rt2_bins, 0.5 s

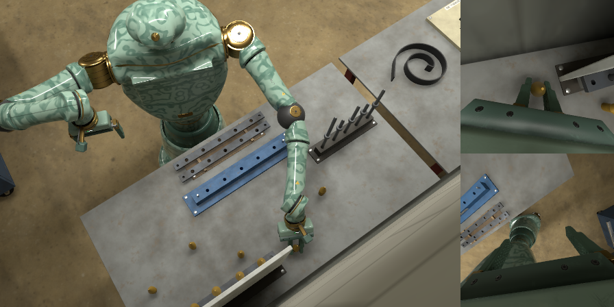R 327 -251 324, 0 0 -100, 0 -100 0, 110. L 755 275 34, 57 -5 -82, -9 -100 0, 23. Base. Camera 902 68 1394, -37 5 -93, 22 97 -4

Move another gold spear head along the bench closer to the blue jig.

0 128 128 128 128 128 128 0 56 143 133 127 127 114 255 128 128 128
